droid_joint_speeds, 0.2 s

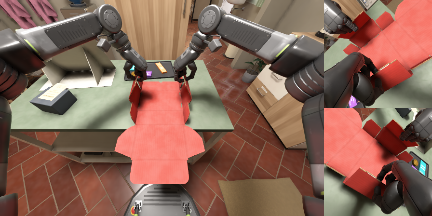R joints 113 26 -91 70 115 -82 -46, 573 -104 131, 0 -26 -97, -1 97 -26, 0, tips 18 38 106, 21 53 107, 6 45 63, -10 43 56, -22 42 51. L joints 117 29 -98 71 119 -80 -48, 573 123 131, 0 26 -96, 0 96 26, 0, tips 18 -38 106, 19 -53 107, 6 -45 63, -10 -43 56, -22 -42 51. Torso joints 170. Base. Head 0 41. Camera 170 1 442, 62 0 -78, 1 -100 0

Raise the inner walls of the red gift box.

[-0.11, 0.23, 0.14, 0.07, 0.11, 0.06, -0.14, 1.00, -0.003, -0.041, 0.018, 0.001, 0.035, 0.020, 0.000, 0.000, 0.000, 0.000, 0.000, 0.000, 0.000, 0.000, 0.000, -0.12, 0.23, 0.14, 0.05, 0.12, 0.06, -0.17, 1.00, -0.007, 0.038, 0.018, -0.007, -0.037, 0.020, 0.000, 0.000, 0.000, 0.000, 0.000, 0.000, 0.000, 0.000, 0.000, -0.001, 0.000, 0.000, 0.00, 0.00, 0.00]
